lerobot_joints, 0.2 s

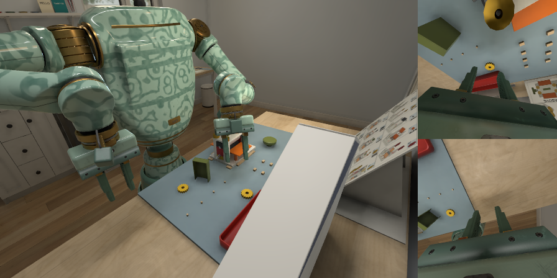R joints 105 74 -111 127 111 -93 86, 366 -326 159, 0 0 -100, -9 -100 0, 34. L joints 49 13 -60 106 72 -114 -115, 454 -14 106, 29 -24 -93, 66 75 1, 45. Torso joints 329. Base. Camera 739 -423 450, -61 63 -49, 74 67 -7
{"right_j1.pos": 104.7, "right_j2.pos": 74.3, "right_j3.pos": -111.2, "right_j4.pos": 127.5, "right_j5.pos": 111.0, "right_j6.pos": -92.9, "right_j7.pos": 86.2, "right_grip.pos": 31, "left_j1.pos": 49.2, "left_j2.pos": 13.1, "left_j3.pos": -59.8, "left_j4.pos": 106.1, "left_j5.pos": 72.2, "left_j6.pos": -114.1, "left_j7.pos": -115.3, "left_grip.pos": 41, "t1.pos": 328.7, "forward.pos": 0.0, "left.pos": 0.0, "turn_left.pos": 0.0}

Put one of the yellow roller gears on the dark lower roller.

{"right_j1.pos": 104.7, "right_j2.pos": 74.3, "right_j3.pos": -111.2, "right_j4.pos": 127.5, "right_j5.pos": 111.0, "right_j6.pos": -92.9, "right_j7.pos": 86.2, "right_grip.pos": 31, "left_j1.pos": 46.7, "left_j2.pos": 10.4, "left_j3.pos": -61.0, "left_j4.pos": 102.9, "left_j5.pos": 58.7, "left_j6.pos": -109.1, "left_j7.pos": -108.0, "left_grip.pos": 41, "t1.pos": 328.7, "forward.pos": 0.1, "left.pos": 0.0, "turn_left.pos": 0.0}
